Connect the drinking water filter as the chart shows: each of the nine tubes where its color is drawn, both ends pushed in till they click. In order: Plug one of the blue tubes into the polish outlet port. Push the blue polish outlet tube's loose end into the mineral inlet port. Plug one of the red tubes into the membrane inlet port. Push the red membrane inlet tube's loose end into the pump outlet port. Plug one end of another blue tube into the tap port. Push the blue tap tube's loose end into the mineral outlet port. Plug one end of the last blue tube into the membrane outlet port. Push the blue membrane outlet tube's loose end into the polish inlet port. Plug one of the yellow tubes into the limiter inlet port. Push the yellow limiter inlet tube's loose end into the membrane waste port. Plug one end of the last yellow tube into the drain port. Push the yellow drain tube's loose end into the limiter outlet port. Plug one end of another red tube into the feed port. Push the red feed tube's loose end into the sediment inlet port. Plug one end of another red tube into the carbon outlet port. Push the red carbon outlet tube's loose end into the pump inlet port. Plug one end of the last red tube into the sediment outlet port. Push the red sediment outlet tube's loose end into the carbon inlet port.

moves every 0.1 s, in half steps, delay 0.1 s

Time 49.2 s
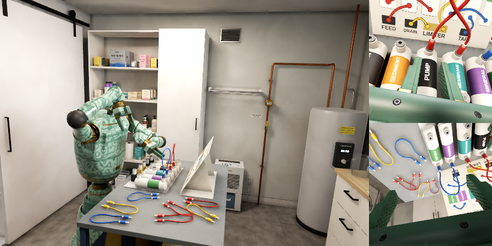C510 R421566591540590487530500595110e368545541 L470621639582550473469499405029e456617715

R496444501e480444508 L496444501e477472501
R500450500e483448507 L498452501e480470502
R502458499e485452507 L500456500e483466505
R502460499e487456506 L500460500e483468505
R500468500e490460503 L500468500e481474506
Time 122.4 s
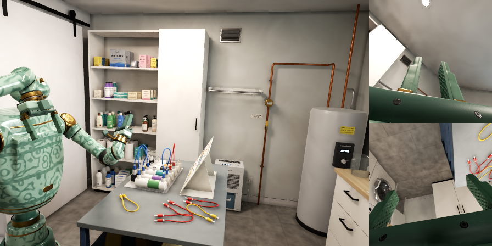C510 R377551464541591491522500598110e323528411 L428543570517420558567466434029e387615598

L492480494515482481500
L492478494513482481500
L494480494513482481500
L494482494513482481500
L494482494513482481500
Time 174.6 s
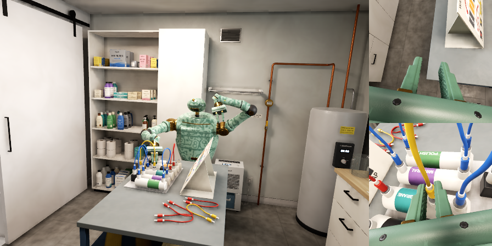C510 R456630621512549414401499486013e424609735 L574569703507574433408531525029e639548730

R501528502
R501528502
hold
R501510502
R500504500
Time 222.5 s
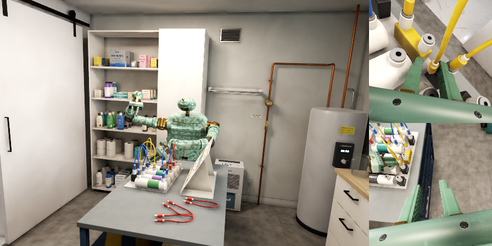C510 R401569722498567426400492495028e375585801 L444638652421555473457482589021e553611699

L501498502
hold
hold
hold
L497480499
L494460494497500497500
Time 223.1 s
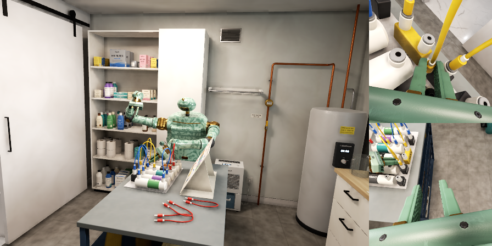C510 R401569722498567426400492495028e375585801 L444637652421554473457481589013e553611698

L483448480493498490500
L475446466486496483500
L470450465484496482500
L473456469485494486500
L478470476489494491500
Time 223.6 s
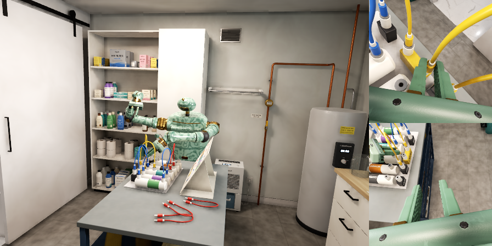C510 R401569722498567426400492496028e375585801 L438625646427560467455494589013e542600701

L484486482492496494500
L491496492
L497498499
hold
hold
L501504504498500507500
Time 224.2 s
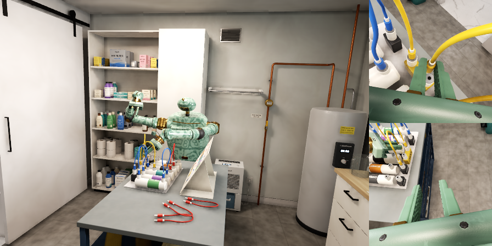C510 R401569722498567426400492495028e375585801 L435623643430561462452500588013e533596705

L505510509495500512500
L510514512492500515500
L509514514493500517500
L504512511496500514500
L500512508
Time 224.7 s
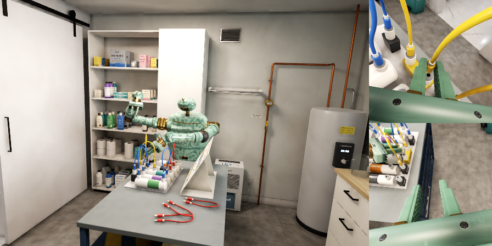C510 R401569722498567426400492495028e375585801 L437625644425552459452499588013e542601701

L497510503499500503500
L496512501
L498510501
L498510501
hold
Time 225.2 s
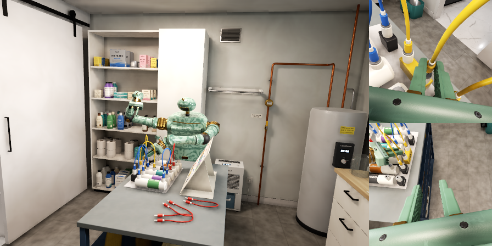C510 R401569722498567426400492495028e375585801 L436628645423549458452499588013e543604701

L498510501502500499500
hold
hold
L498502501
L500494500
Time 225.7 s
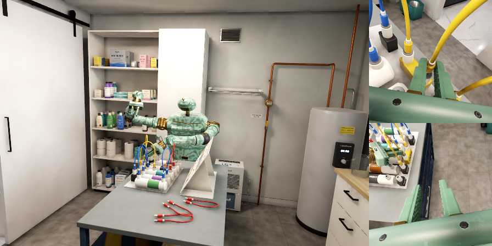C510 R401569722498567426400492495028e375586801 L436628645423548458452499588013e543605701

L501482497
L503472495
L505472494
L505480494500498500500
L503488495
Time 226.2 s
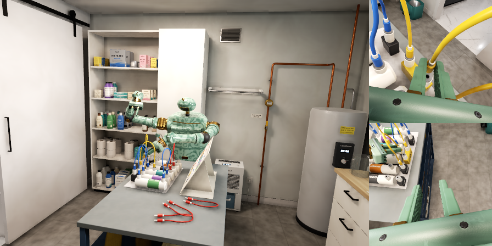C510 R401569722498567426400492495028e375585801 L437623644423549458452498588013e543602700

hold
hold
hold
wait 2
L500508506503500491500
L499518509507500481500
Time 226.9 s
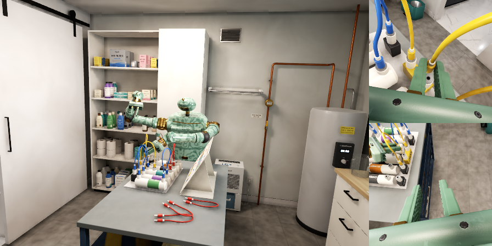C510 R401569722498567426400492495028e375585801 L437623644424549458451499587013e543601700

L497520509507500481500
L495516506504500486500
L497514503502500493500
L498512501
L500512500
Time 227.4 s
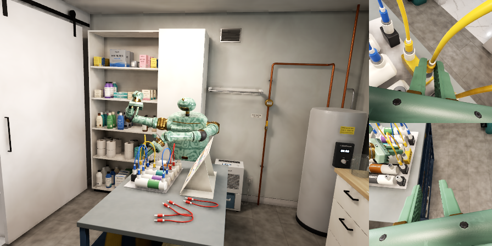C510 R401569722498567426400492496028e375585801 L436628645430560461451501587013e537599703

L500510500
hold
hold
hold
L500512500
L500520500
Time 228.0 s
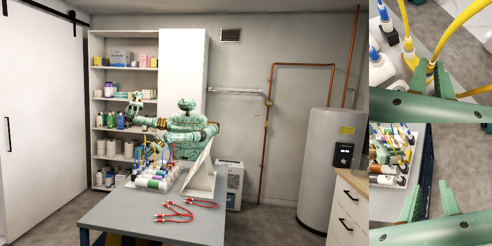C510 R401569722498567426400492495028e375585801 L436629645430559461451501587013e537600703

L500526500
L503528501
hold
hold
L500510500
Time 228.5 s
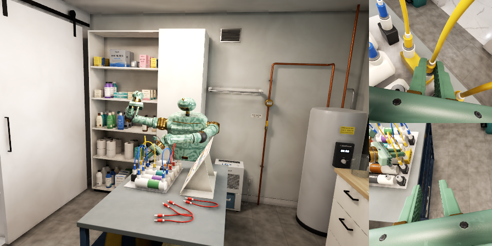C510 R401569722498567426400492495028e375585801 L436632645429558460451501587013e537602703

L500502500
L500500500
hold
hold
hold
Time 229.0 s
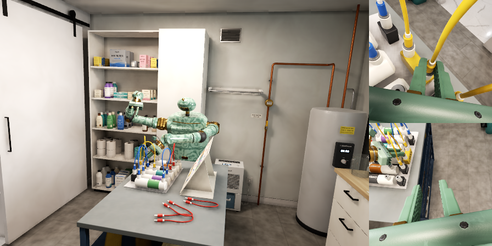C510 R401569722498567426400492495028e375585801 L435632645430560461451501587013e537601703

L503500501500500500515
hold
hold
hold
L503496501
L513486508
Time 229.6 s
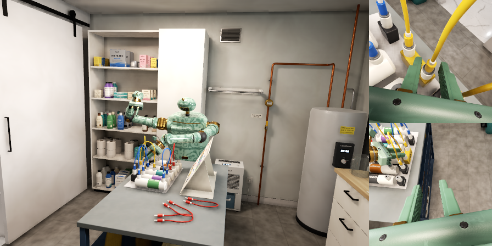C510 R401569722498567426400492495028e375585801 L436632645430560461451501587028e537601703

L528474516
L547456529502502499500
L557442541503506497500
L552430547510512493500
L540420546515516489500
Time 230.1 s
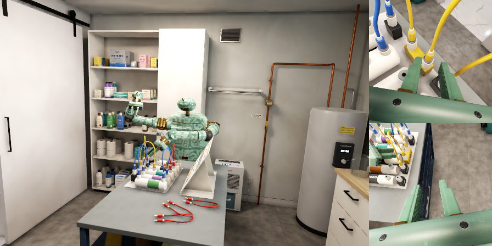C510 R401569722498567426400492495028e375585801 L444623651430560462453501588028e550596698

L522408537515510489500
L508400527512500490500
L491398519505494496500
L479398513497490503500
L469402514490490507500
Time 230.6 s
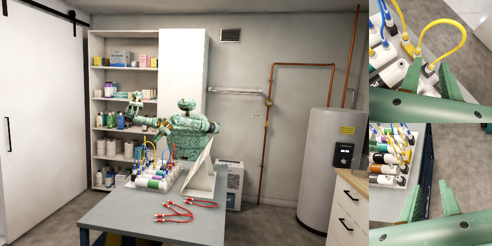C510 R401569722498567426400492495028e375585801 L449600659433569471456495590028e552579699

L466406517486494509500
L468420518488496508500
L474438517490498507500
L481456514
L489472512
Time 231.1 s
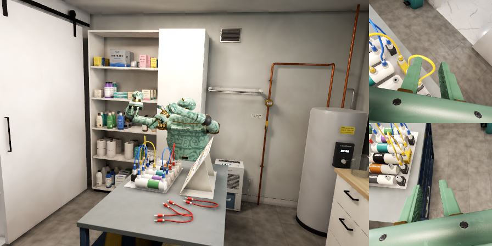C510 R401569722498567426400492496028e375585801 L441577664431561461452501588028e544567706

hold
hold
hold
hold
L501498502
B500502500
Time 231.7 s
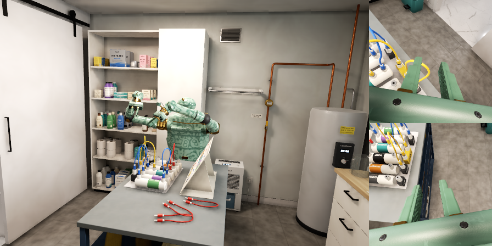C510 R401569722498567426400492495028e375585801 L440574665430560461452501588028e543566707

B501509500
B502518500
B504528500
B505538501
B506546501
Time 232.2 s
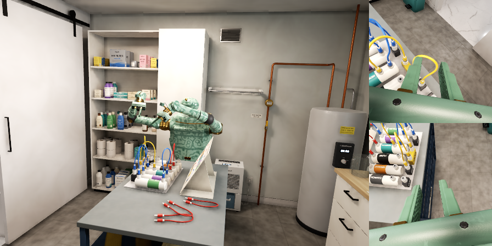C510 R412569718498567426400492495028e386585797 L450574661430560461451501587028e554566703

B506554501
B507559501
B508565500
B509568500
B509570501
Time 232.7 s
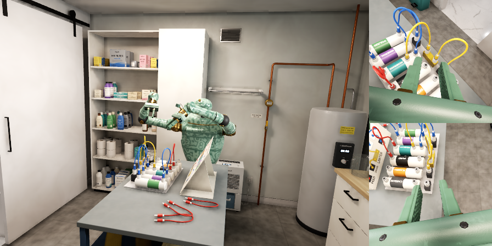C510 R439569709498567426400492495028e409585789 L478574652430560461451501587028e578566695

B508569501
B508568501
B508565501
B507560501
B507555501
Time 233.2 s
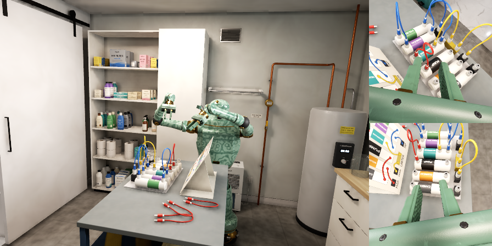C510 R477569696498567426400492495028e450585775 L516574639431560461451501587028e619566682

B506547501
B505539500
B504530500
B502521500
B501511500
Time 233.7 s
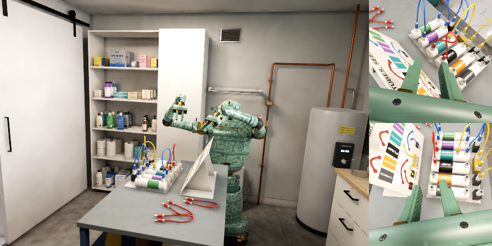C510 R496569690498567426400492495028e468585769 L534574633430560461451500587028e637566676

B500504498
B500504493
B500507486
B501511479
B501516472
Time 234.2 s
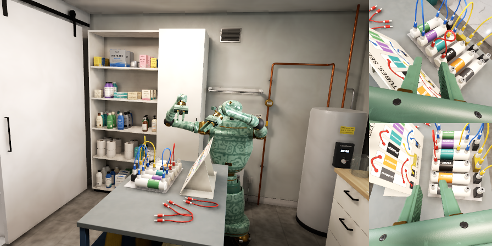C510 R496569693497567426400492498028e470585771 L533574634430560463453501589028e637566675

B500520465
B500523458
B501526451
B502530446
B502534440
